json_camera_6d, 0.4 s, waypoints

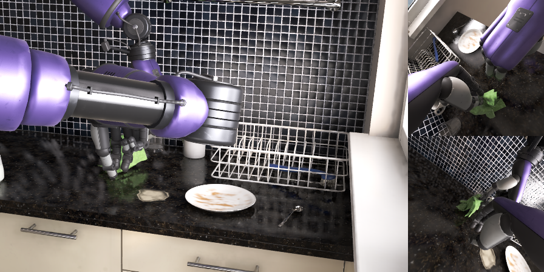R -259 91 1650, 2 90 43, 32 -41 85, 23, tips 26 57 218, 41 106 219, 11 106 219, -17 71 115, -37 69 105. L -223 -7 1783, -43 80 42, -80 -55 24, 0, tips 26 -63 218, 42 -88 220, 12 -90 219, -18 -75 98, -39 -74 89. Camera 614, 4 -96 -27
{"right": {"position": [-0.259, 0.091, 1.650], "rotation": [-0.948, -0.120, 0.294, 0.317, -0.414, 0.853], "gripper": 0.023, "thumb": [0.026, 0.057, 0.218], "index": [0.041, 0.106, 0.219], "middle": [0.011, 0.106, 0.219], "ring": [-0.017, 0.071, 0.115], "little": [-0.037, 0.069, 0.105]}, "left": {"position": [-0.223, -0.007, 1.783], "rotation": [-0.423, 0.231, -0.876, -0.799, -0.551, 0.240], "gripper": 0.000, "thumb": [0.026, -0.063, 0.218], "index": [0.042, -0.088, 0.220], "middle": [0.012, -0.090, 0.219], "ring": [-0.018, -0.075, 0.098], "little": [-0.039, -0.074, 0.089]}}

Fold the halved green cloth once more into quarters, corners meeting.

{"right": {"position": [-0.259, 0.091, 1.650], "rotation": [-0.948, -0.120, 0.294, 0.317, -0.414, 0.853], "gripper": 0.023, "thumb": [0.026, 0.057, 0.218], "index": [0.041, 0.107, 0.219], "middle": [0.011, 0.107, 0.219], "ring": [-0.017, 0.071, 0.115], "little": [-0.037, 0.069, 0.105]}, "left": {"position": [-0.222, -0.010, 1.782], "rotation": [-0.423, 0.232, -0.876, -0.838, -0.469, 0.280], "gripper": 0.000, "thumb": [0.028, -0.090, 0.210], "index": [0.038, -0.077, 0.215], "middle": [0.010, -0.079, 0.214], "ring": [-0.018, -0.075, 0.098], "little": [-0.038, -0.074, 0.089]}}
